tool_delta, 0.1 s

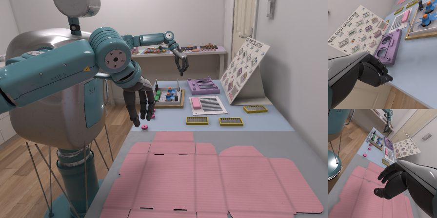R -75 252 544, 0 100 0, 44 0 90, 26, tips 15 26 124, 24 67 126, 6 67 125. L 92 341 1446, 0 100 0, -77 0 64, 8, tips 15 -36 124, 24 -58 126, 6 -60 125. Base. Camera 418, -2 39 92, 100 6 0

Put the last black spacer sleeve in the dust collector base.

R500500500500500500501t500500500i500500500m500500500 L513537462500500512492t501493498i499504498m500503499 B500500500
